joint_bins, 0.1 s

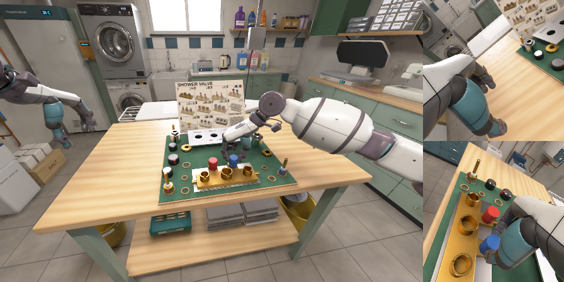R joints 100 55 -64 103 98 -69 -28, 715 -192 76, -1 -1 -100, 32 95 -1, 15, tips 21 34 153, 23 84 155, 9 55 86. L joints 97 61 -41 113 69 -89 32, 721 317 236, 1 -1 -100, -98 18 -1, 75, tips 21 -11 154, 30 -105 155, 6 -106 154. Torso joints 391. Base. Head -10 33. Camera 238 -16 481, 83 -14 -54, -17 -99 0

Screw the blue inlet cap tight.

128 131 126 138 105 132 169 1 128 126 128 128 129 128 128 128 127 128 128 128 128 128 128 128 161 128 128 128 128 128 128 128 128 128 128 128 128 128 128 128
